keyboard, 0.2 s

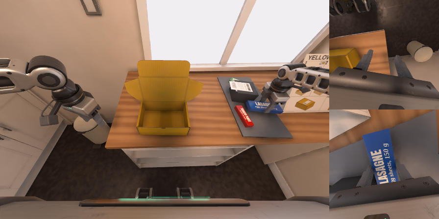R 541 457 381, 18 98 -3, -15 0 -99, 58. L -270 358 224, 0 100 0, -94 0 34, 60. Base. Head 0 52. Camera 1309, 0 79 62, 100 0 0

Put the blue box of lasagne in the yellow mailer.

R> a11 r41 s3 x1
